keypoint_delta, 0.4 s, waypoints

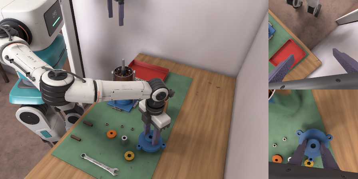R 84 670 479, 0 100 0, 56 0 -83, 43. L -98 435 1133, 0 100 0, -50 0 86, 128. Base. Camera 737, 2 65 76, 100 -2 0

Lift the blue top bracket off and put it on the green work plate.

R503529495491501514510501486 L499500502500500498500499498 B500500500
